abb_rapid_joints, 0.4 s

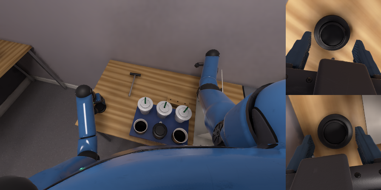R joints 37 42 46 -19 -88 88, 511 -625 70, -19 -26 -95, -82 57 0, 76. L joints -4 8 102 -1 -99 4, 519 188 69, 20 0 -98, 0 -100 0, 77. Torso joints 705. Base. Head -14 60. Camera 95 -16 814, 48 -12 -87, -25 -97 0
T_ROB_R: MoveAbsJ [36.5,42.4,46.3,-18.9,-88.4,88.4], vmax, fine, tool0;
T_ROB_R: g_MoveTo 75.7;
T_ROB_L: MoveAbsJ [-4.0,7.6,102.4,-0.8,-98.6,3.5], vmax, fine, tool0;
T_ROB_L: g_MoveTo 76.5;
Set_torso [704.7];
Set_base [0.0,0.0,0.0];
Set_head [-14.2,60.2];

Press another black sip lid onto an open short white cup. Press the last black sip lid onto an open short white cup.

T_ROB_R: MoveAbsJ [36.5,42.5,44.8,-18.8,-86.7,88.9], vmax, fine, tool0;
T_ROB_L: MoveAbsJ [-4.0,7.2,101.4,-0.8,-97.3,3.5], vmax, fine, tool0;
Set_base [-0.1,-0.1,0.0];
